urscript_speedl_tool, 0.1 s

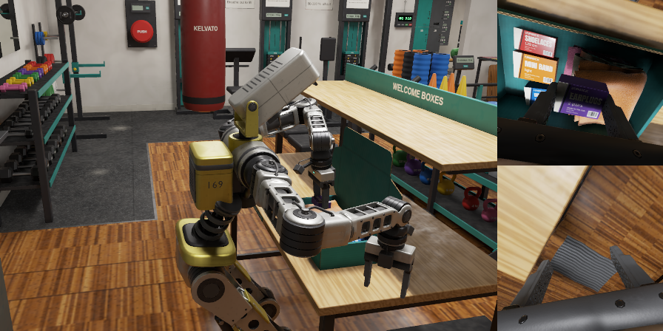R 357 670 1013, 0 100 0, 86 0 -52, 80. L 250 611 1411, 8 100 3, -24 -1 97, 59. Base. Camera 750, 1 33 94, 100 -2 0

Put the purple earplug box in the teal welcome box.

speedl(in_tool([0.000, 0.000, 0.000, 0.00, 0.00, 0.00]), a=5) # right
rq_move(68) # right
speedl(in_tool([0.040, -0.171, 0.006, 0.00, 0.00, 0.00]), a=5) # left
rq_move(123) # left
set_base([0.000, 0.000, 0.00])
